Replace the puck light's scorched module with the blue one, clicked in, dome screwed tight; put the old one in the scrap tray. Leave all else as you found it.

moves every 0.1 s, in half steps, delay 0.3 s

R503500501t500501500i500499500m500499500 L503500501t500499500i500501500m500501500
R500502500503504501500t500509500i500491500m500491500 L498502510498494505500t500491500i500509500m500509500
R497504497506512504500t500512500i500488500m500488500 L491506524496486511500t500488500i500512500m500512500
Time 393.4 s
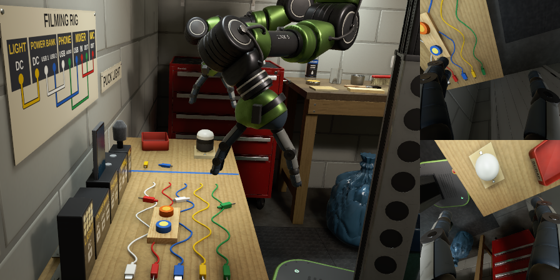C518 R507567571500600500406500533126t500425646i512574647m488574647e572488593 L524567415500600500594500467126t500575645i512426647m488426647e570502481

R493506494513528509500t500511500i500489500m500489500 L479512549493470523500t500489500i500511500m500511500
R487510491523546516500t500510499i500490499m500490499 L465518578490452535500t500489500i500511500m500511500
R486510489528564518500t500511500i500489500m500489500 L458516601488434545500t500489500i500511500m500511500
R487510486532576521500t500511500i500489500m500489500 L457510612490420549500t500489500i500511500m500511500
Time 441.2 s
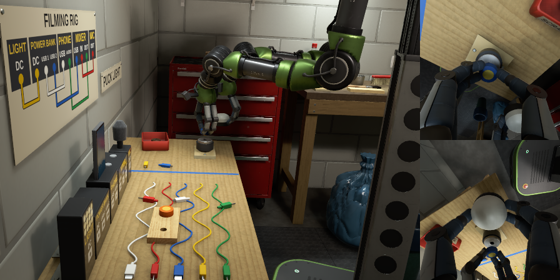C518 R516585584500600500592500460047t500466646i512531646m488530645e615528601 L501587556501600497453503588019t500518643i512484646m488479646e585529502

L502516499
L504516498
L504516498
L504520498
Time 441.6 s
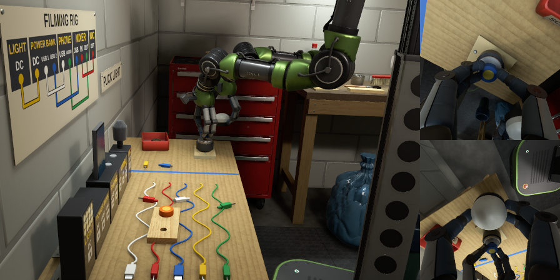C518 R516585584500600500592500460047t500466646i512531646m488530645e615528601 L500590556505600492453509588019t500518643i512484646m488479646e582528504

R500502500 L504524498
L504528498
L505530497t500467481i500529486m500531487
L505532497
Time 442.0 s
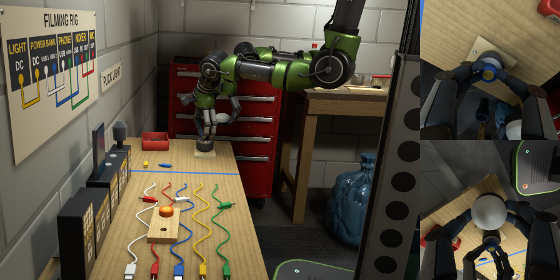C518 R516585584500600500592500460047t500466646i512531646m488530645e615528601 L500591556505600493453509588019t500518643i512484646m488479646e582528504

L507532497
L505530496
L506530495
L506528495
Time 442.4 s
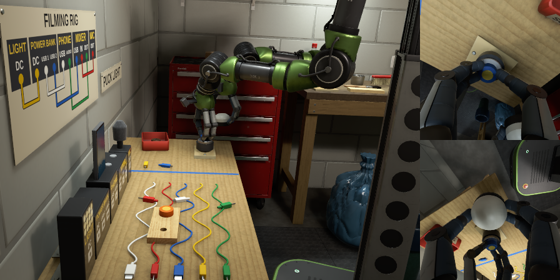C518 R516585584500600500592500460047t500466646i512531646m488530645e615528600 L500592556504600493453508588019t500517642i512483646m488478646e581528504

L505522496
L505514496
L503506497
L503500497
L502498499
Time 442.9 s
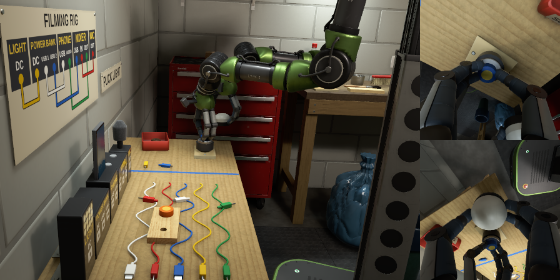C518 R516585584500600500592500460047t500466646i512531646m488530645e615528601 L500592556504600493453508588019t500516642i512482646m488477646e581528504

Rt500528491 L502496499
hold
hold
L502498499501498502500t500475487i500523490m500525490
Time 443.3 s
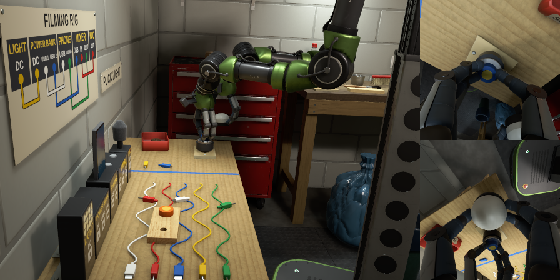C518 R515585584500600500592500460047t500466646i512531646m488530645e615528601 L500592556505600492453509588019t500517642i512482646m488478646e582528504

L502500499500496500500t500491497i500508498m500509498
L502500499500494500500t500501500i500499500m500499500
Lt500502500i500498500m500498500
L502492499t500502500i500497500m500497500
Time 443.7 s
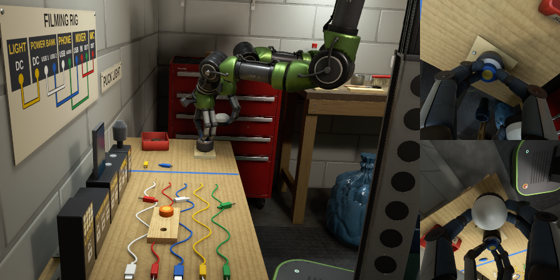C518 R516585584500600500592500460047t500467645i512532646m488530645e615528601 L500592556505600493452509588020t500517643i512482646m488478647e582528504

L501482497500500500500t500503500i500496500m500496500
L505468487501504502500t500515501i500484499m500488499
R501502497 L508462470t500525502i500477500m500481500
R496500486501492502500 L516468435503504501500t500520502i500480500m500485500
